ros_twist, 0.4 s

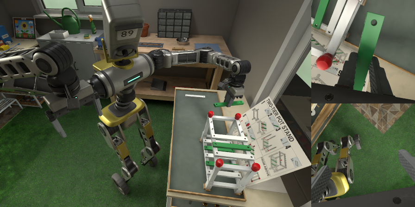R 247 -319 474, 0 0 -100, 0 -100 0, 110. L 473 323 282, -1 0 -100, -78 62 1, 21. Base. Camera 651 -405 844, -53 54 -66, 72 69 -1

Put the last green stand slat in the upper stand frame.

right_twist: {linear: {x: 0.000, y: 0.000, z: 0.000}, angular: {x: 0.00, y: 0.00, z: 0.00}}
right_gripper: {position: 0.110}
left_twist: {linear: {x: 0.149, y: -0.216, z: -0.006}, angular: {x: -0.01, y: 0.00, z: -0.52}}
left_gripper: {position: 0.000}
cmd_vel: {linear: {x: 0.000, y: 0.000}, angular: {z: 0.000}}
